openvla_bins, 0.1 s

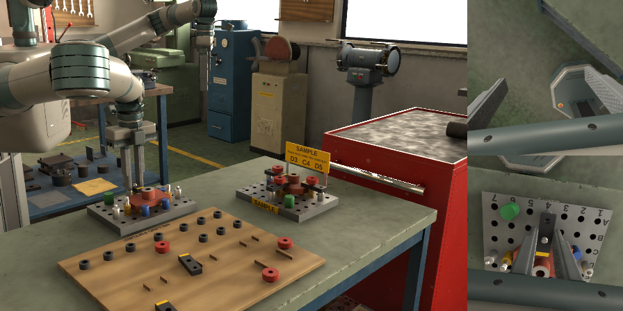R -272 78 1287, -1 95 30, 74 -20 65, 23. L -99 -252 1654, -1 95 31, -2 31 -95, 128. Base. Camera 540, 1 -95 -31

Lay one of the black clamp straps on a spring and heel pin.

128 130 129 128 128 128 27 128 128 128 128 128 128 255 128 128 128
